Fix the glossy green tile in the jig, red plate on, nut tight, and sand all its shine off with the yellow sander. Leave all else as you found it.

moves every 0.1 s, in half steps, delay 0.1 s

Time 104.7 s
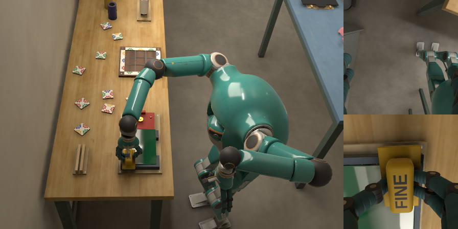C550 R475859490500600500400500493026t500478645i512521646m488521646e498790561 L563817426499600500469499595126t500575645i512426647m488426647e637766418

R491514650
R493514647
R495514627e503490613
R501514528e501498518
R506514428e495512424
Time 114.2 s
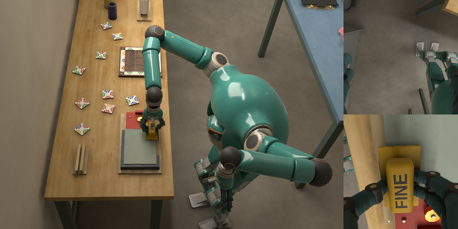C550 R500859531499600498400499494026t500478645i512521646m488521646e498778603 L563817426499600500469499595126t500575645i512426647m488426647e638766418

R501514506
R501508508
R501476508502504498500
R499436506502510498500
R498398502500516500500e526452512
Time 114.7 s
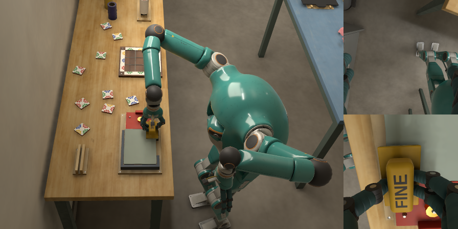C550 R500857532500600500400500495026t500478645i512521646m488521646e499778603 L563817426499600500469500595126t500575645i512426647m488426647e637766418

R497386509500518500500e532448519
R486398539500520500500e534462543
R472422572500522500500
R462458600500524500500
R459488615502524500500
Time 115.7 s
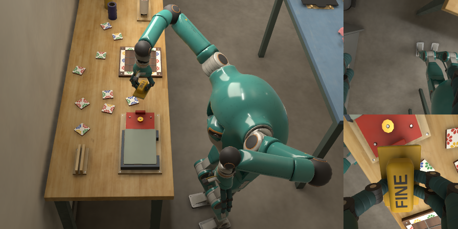C550 R484829575500600500407500537026t500478645i512521646m488521646e521776643 L563817426499600500469499595126t500575645i512426647m488426647e638766418

R474502620502526500500m500476491
R491500623502526500500
R505500623502526500500
R513500624502528500500
R517500623500528500500
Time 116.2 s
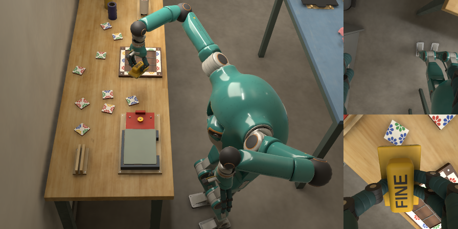C550 R480829605500600499418500557026t500478645i512521646m488521646e534783656 L563817426499600500469499595126t500575645i512426647m488426647e638766418

R519500623500526500500
R519500623502526500500e560534530
R519500623502528500500e551536524
R519500623502528500500
R519500623502526500500
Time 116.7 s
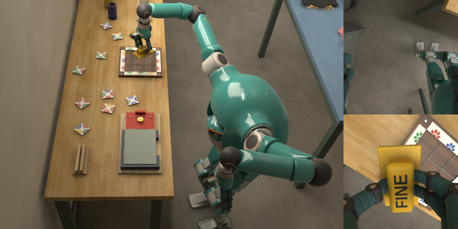C550 R485829639500600499436501576026t500478645i512521646m488521646e552793666 L563817426499600500469499595126t500575645i512426647m488426647e637766418

R519500623502526500500e542494507
R519500623502526500500e537478502
R519500621502524500500e524482500
R517500623502524502500
R519500623502524500500
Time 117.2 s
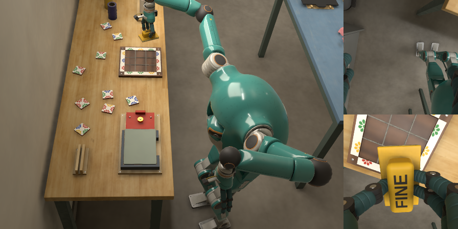C550 R490829673500600499456501590026t500478645i512521646m488521646e562792667 L563817426499600500469499595126t500575645i512426647m488426647e638766418

R519506623502524500500
R515520613502524500500
R511558585502522500500
R507594554502522500500
R502616526502520502500e507524507
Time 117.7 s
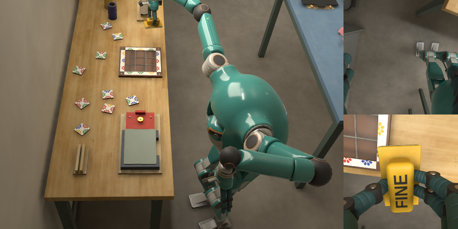C550 R495835704500600499478501598026t500478645i512521646m488521646e558791667 L563817426499600500469499595126t500575645i512426647m488426647e638766418

R499620508502520502500
R498612500502516502500
R500592498500512500500
R500560498
R500528500500502502500
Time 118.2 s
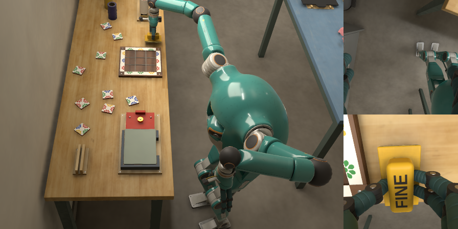C550 R495866707500600500495500600026t500478645i512521646m488521646e557795667 L563817426499600500469499595126t500575645i512426647m488426647e637766418

R500512500
R500506500
R500506500
hold
hold
Rt500514495i500489497m500488496
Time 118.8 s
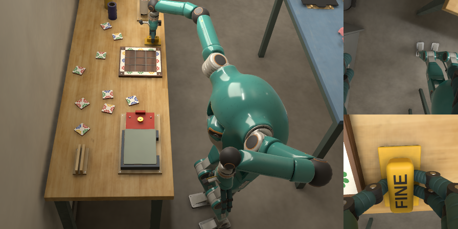C550 R495869707499600500496500600027t500478645i512522646m488521646e557795667 L563817426499600500469499595126t500575645i512426647m488426647e637766418

R502504500t500501500i500499500m500499500
Rt500499500i500501500m500501500
R500502500t500498500i500503500m500503500
Rt500497500i500503500m500503500
R500494500t500492500i500508500m500509500
R502470498t500483500i500516500m500516500
R501446494t500483500i500517500m500517500
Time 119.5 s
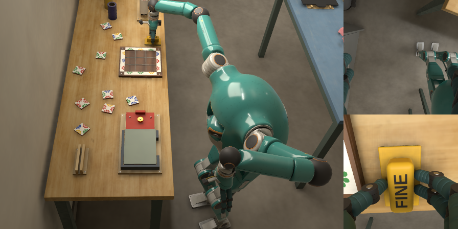C550 R495868707500600500495500600039t500471645i512528646m488528647e557795667 L563817426499600500469500595126t500575645i512426647m488426647e637766418

R501426484
R501416471
R503416459m500503500e525498504
R501422449
R501436449
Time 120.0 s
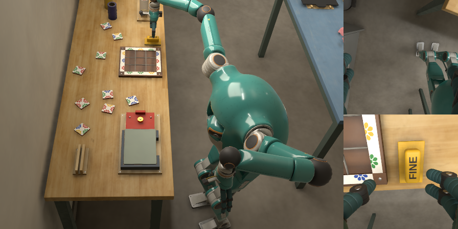C550 R496845698499600500495500600069t500457645i512542646m488542647e564793668 L563817426499600500469500595126t500575645i512426647m488426647e637766418

R503454457
R502476475
R501494492
hold
hold
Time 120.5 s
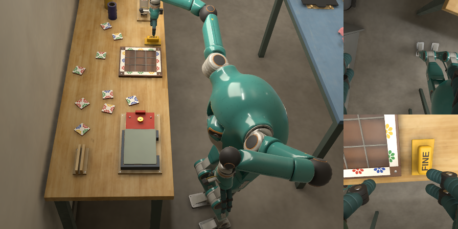C550 R496839692499600500495500600069t500457645i512542646m488543647e566793668 L563817426499600500469500595126t500575645i512426647m488426647e637766418

hold
hold
hold
hold
hold
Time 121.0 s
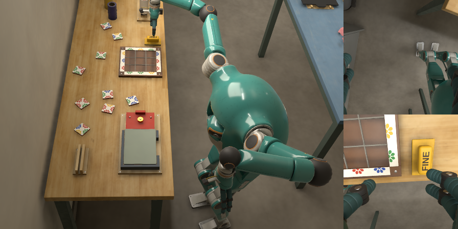C550 R496839692500600500495500600069t500457645i512542646m488543647e566793668 L563817426499600500469500595126t500575645i512426647m488426647e637766418

hold
hold
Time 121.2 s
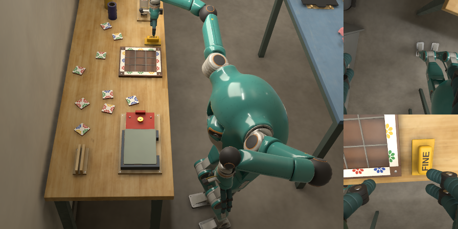C550 R496839692500600500495500600069t500457645i512542646m488543647e566793668 L563817426499600500469500595126t500575645i512426647m488426647e637766418

hold
hold
hold
hold
hold
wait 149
done
